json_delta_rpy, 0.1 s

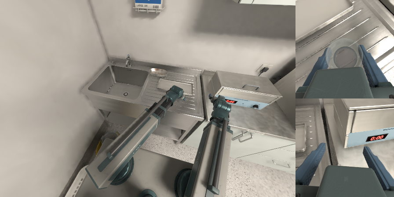R 637 -361 162, 82 -27 -50, -31 -95 0, 80. L 630 -114 95, 54 -30 -78, -49 -87 -1, 57. Camera 35 19 738, 61 17 -77, 26 -97 0

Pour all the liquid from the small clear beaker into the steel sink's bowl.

{"left": {"grip": 0.66}}
